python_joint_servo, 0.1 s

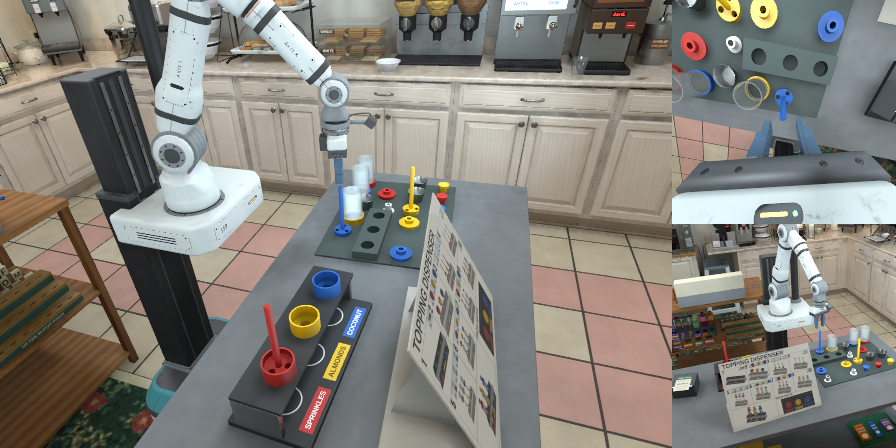R joints -18 14 125 0 41 0, 445 128 195, 0 0 -100, 31 -95 -1, 34. Torso joints 546. Base. Camera 799 -819 690, -31 78 -54, 94 33 -6
arm.servo_j([-0.319, 0.251, 2.181, 0.008, 0.711, -0.007])
arm.gripper.move(0.034)
torso.move(0.546)
base.move(0.000, 0.000, 0.000)

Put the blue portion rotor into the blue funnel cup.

arm.servo_j([-0.319, 0.261, 2.184, 0.008, 0.698, -0.007])
